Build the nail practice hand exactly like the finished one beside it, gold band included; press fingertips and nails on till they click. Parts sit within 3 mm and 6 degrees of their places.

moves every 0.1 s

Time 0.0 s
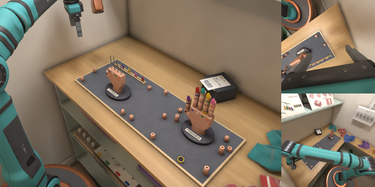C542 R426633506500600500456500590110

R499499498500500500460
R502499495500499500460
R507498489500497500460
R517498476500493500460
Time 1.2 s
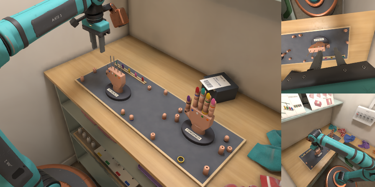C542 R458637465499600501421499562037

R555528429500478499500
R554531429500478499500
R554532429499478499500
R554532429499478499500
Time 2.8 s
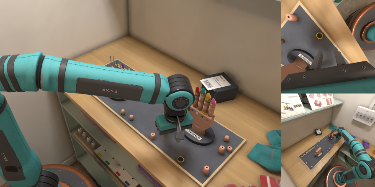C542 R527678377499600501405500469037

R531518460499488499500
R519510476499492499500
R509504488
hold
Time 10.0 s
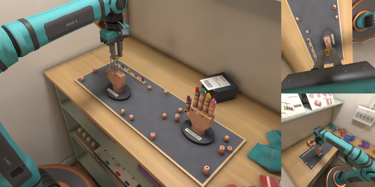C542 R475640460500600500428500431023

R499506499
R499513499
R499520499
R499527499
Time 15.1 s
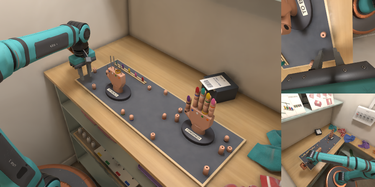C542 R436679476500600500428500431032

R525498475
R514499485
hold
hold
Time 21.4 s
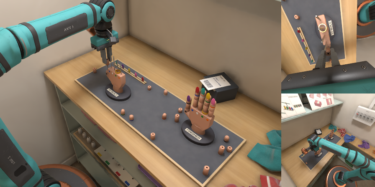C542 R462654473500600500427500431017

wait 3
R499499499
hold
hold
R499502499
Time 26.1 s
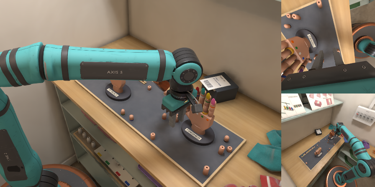C542 R531661385499600501422500438031

R551533429499502499500
R550533431499502500500
R545531438499502499500
R538528449
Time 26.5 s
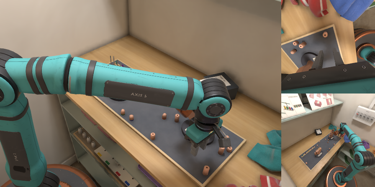C542 R547671364499600501420500440031

R526521464499501499500
R515514479
R507507490
R502503496
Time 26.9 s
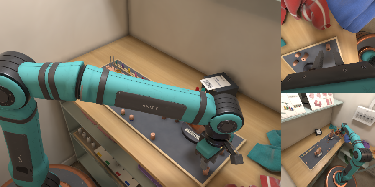C542 R553676356500600500420500440031

R500501499
hold
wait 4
R498498501
R498498502
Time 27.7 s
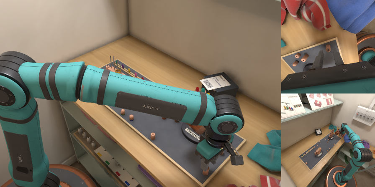C542 R553677356500600500420500440031

hold
hold
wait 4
R499502500
R499506500
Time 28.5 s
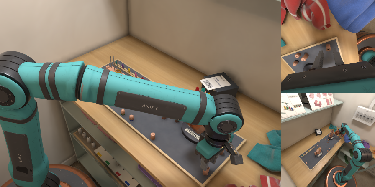C542 R553677357500600500420500440031

R499512500
R499516500
R499516500
R498513500
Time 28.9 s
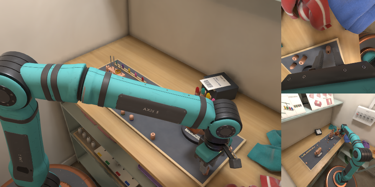C542 R553681356500600500420500440031

R498508501
hold
hold
R499499500500500500469
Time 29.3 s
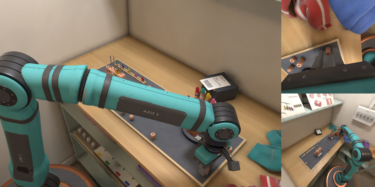C542 R553684357500600500420500440031

hold
hold
hold
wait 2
R497493503
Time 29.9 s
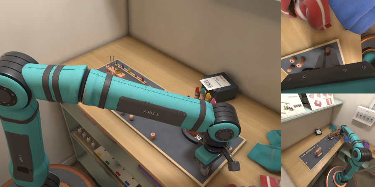C542 R553684356500600500420500440017

R494486507
R486474517
R477465530500499500500
R466458544500498500500
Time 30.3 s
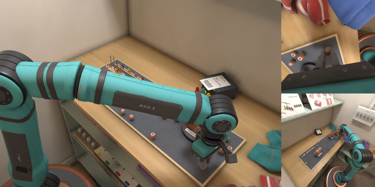C542 R550678361500600500420500440017

R458455555
R453455562500498500500
R451455564501498500500
R450456565501498500500
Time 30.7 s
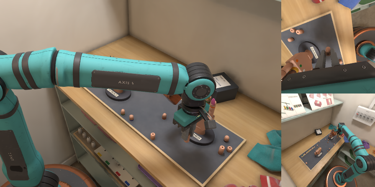C542 R536664379500600499421500438017

R450456565501498500500
R449456566501498501500
R449456566501497501500
R450455566
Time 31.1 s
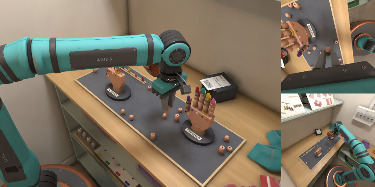C542 R520650400500600500423500436017

R450456566500497500500
R449457566
R449460567501498500500
R447467568501498501500
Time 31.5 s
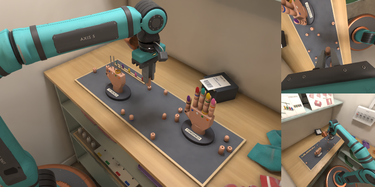C542 R504636421501600499424500434017

R447477570501498501500
R446487571501497501500
R446494570
R450497564501498500500
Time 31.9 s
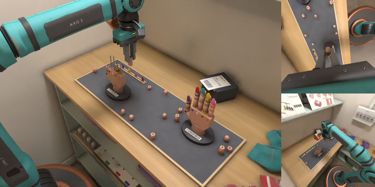C542 R487630444500600499426500433017

R457498556501498500500
R469499541
R480499526501499501500
R489500513
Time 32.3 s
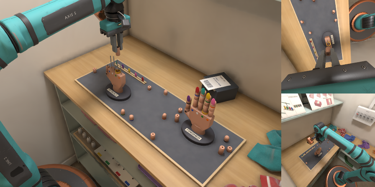C542 R476630459501600500427500431017

hold
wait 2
R499499500
hold
hold
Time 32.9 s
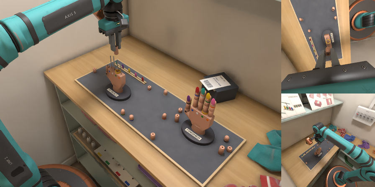C542 R475630460500600500427500431017

hold
hold
R500499498
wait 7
R499502499
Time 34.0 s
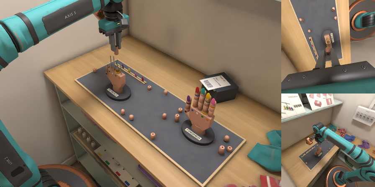C542 R475630460500600500427500431017

R499504499
R499509500
R500513500
R500516500
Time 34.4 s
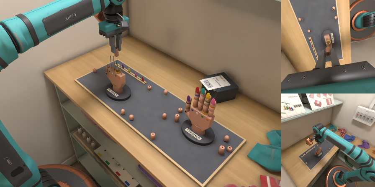C542 R475633460500600500427500431017

R499517499
R499514499
R499510499
hold
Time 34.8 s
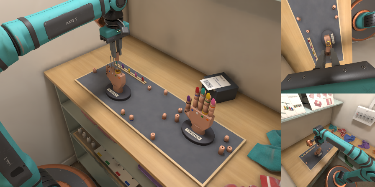C542 R475638460500600500427500431017

R499502499
hold
hold
R499503499
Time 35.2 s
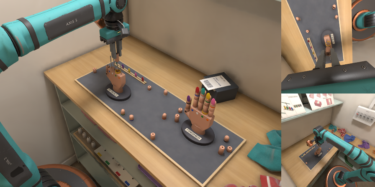C542 R475639460500600500427500431017

R499508499
R499516499
R499523499
R499529499
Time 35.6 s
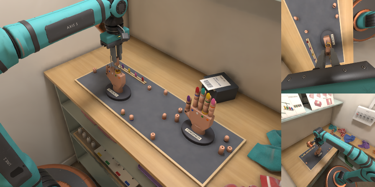C542 R475645460500600500427500431017

R500530499
R499525499
R499518499
R499510499
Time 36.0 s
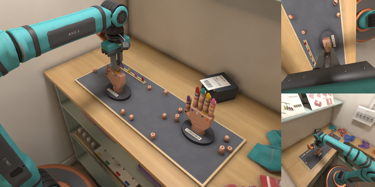C542 R475653460500600500427500431017

hold
hold
hold
R499500499500500500510
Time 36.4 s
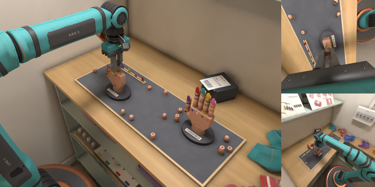C542 R475653460500600500427500431020

R499500499500500500509
hold
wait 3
R500490499
R500480499
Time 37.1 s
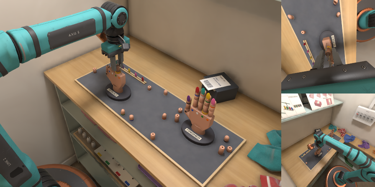C542 R475653460500600500427500431026

R500467499
R500462499500500500505
R502468493500501500500
R507480485500503500500
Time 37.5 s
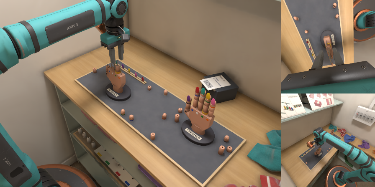C542 R475643460500600500427500431031

R516490470500506500500
R525496455500509500500
R535498441500512500500
R542499432500514499500
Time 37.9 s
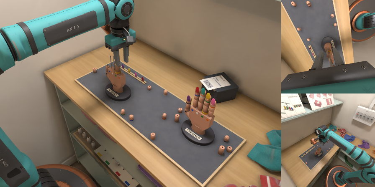C542 R482641448499600501422500438031

R548499429499516499500
R551499429499516499500
R555499431499516500500
R557500433499516500500
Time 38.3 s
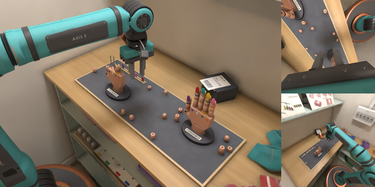C542 R498641426500600501412500452031

R560500436499517500500
R562500439499517499500
R565499442499517499500
R567499445499516499500
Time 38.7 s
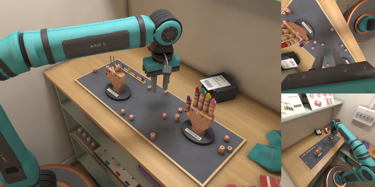C542 R518641406499600501405500469031

R570500448499516499500
R572500450499516499500
R575502453499516499500
R577506456499516500500
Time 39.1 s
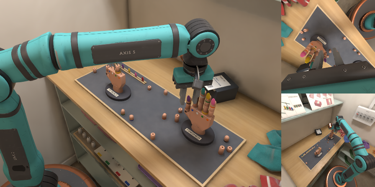C542 R541641390500600501401500487031

R575518461499516500500
R571532466499514500500
R558551474499512499500
R543565482499509499500
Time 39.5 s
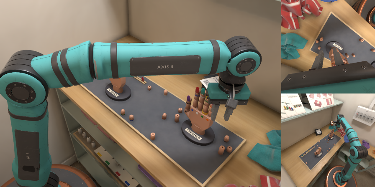C542 R564649379499600500400499503031

R525571491
R512568496
R503554499
R500537500
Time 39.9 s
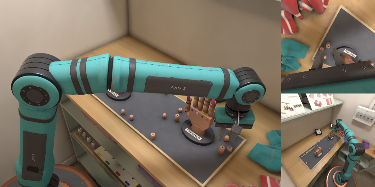C542 R571671376499600500400499508031

R499520501
hold
hold
hold
